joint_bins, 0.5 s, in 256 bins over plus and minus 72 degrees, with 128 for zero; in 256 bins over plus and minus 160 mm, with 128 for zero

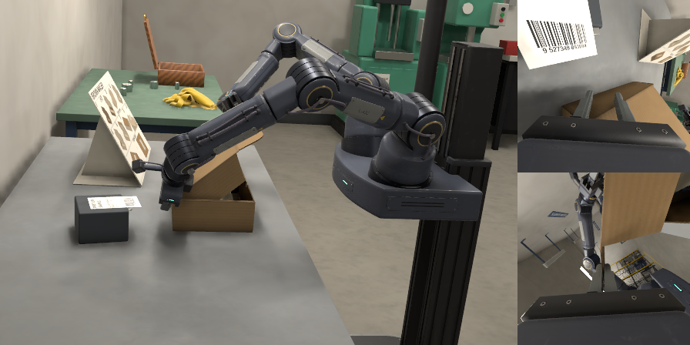R joints 38 56 36 100 45 63 -15, 457 -50 1026, -6 100 3, -51 -1 -86, 2. L joints 17 67 7 53 24 60 -31, 655 169 868, 14 -71 -69, -11 -71 70, 40. Torso joints 546. Base. Camera 661 1673 1392, -14 -95 -28, -99 13 8

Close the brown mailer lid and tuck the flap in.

139 141 138 128 109 118 61 0 127 130 128 129 128 125 128 92 128 128 128 128
